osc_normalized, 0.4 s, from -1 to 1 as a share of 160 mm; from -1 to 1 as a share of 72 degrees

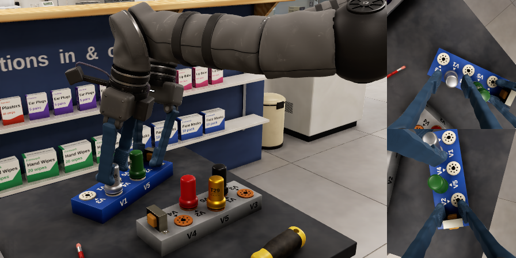R 696 -97 47, 19 29 -94, 85 -53 0, 27. L 748 16 79, 25 -8 -97, -30 -95 0, 42. Camera 615 708 407, -2 -94 -35, -100 3 -2

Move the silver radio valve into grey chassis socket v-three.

[0.000, -0.001, 0.000, 0.000, 0.000, 0.000, 1.00, 0.000, 0.000, 0.001, 0.000, 0.000, 0.000, 0.97]
